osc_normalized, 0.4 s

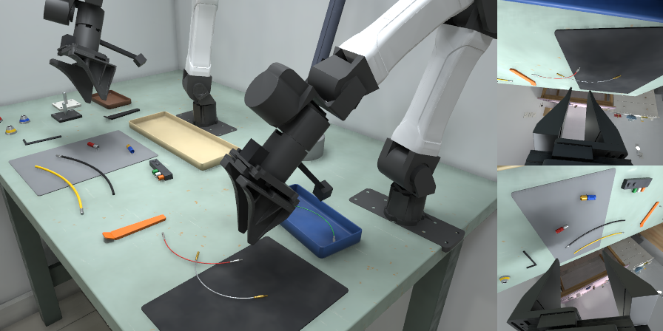R 333 -343 924, 46 33 -82, -11 94 32, 75. L 355 210 859, 66 -18 -73, 28 96 1, 29. Camera 701 591 1241, -59 -66 -47, -74 67 0

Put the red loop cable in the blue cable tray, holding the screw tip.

[0.000, 0.000, 0.000, 0.000, 0.000, 0.000, -1.00, 0.079, -0.067, -0.077, -0.001, -0.025, -0.242, 0.24]
